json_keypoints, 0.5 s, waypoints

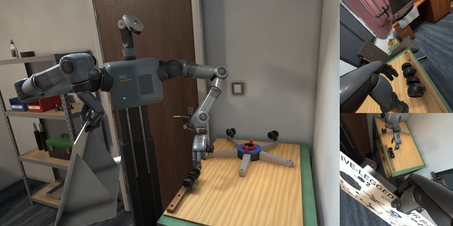R 481 -291 1284, -11 -49 -87, 18 85 -50, 0, tips 17 40 123, 24 53 125, 6 53 124, -14 43 56. L 378 202 952, 2 4 -100, -81 59 1, 73, tips 17 -2 124, 28 -91 125, 6 -91 125, -13 -40 67. Base. Camera 1372 -295 1545, -90 33 -28, 37 92 -10
{"right": {"points": [494.0, -232.2, 1387.8, 479.5, -299.3, 1288.9, 483.2, -282.4, 1278.9], "thumb": [16.8, 39.8, 123.4], "index": [24.0, 52.7, 124.5], "middle": [5.6, 52.9, 124.1], "ring": [-13.6, 43.2, 56.3]}, "left": {"points": [375.8, 196.5, 1072.2, 340.5, 229.1, 952.9, 415.2, 174.3, 951.8], "thumb": [17.2, -2.1, 123.6], "index": [27.6, -91.1, 125.0], "middle": [5.6, -91.2, 124.9], "ring": [-13.1, -40.0, 66.6]}, "base": [0.0, 0.0, 0.000]}

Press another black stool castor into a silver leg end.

{"right": {"points": [494.0, -231.8, 1388.8, 479.3, -299.1, 1290.1, 483.0, -282.2, 1280.0], "thumb": [24.3, 78.7, 100.4], "index": [22.0, 27.1, 110.0], "middle": [5.6, 38.0, 115.3], "ring": [-13.5, 43.3, 56.3]}, "left": {"points": [413.7, 127.1, 1065.1, 384.6, 162.9, 945.1, 441.5, 90.2, 945.1], "thumb": [17.2, -2.2, 123.7], "index": [27.7, -90.9, 125.1], "middle": [5.6, -91.0, 124.9], "ring": [-13.1, -40.0, 66.7]}}
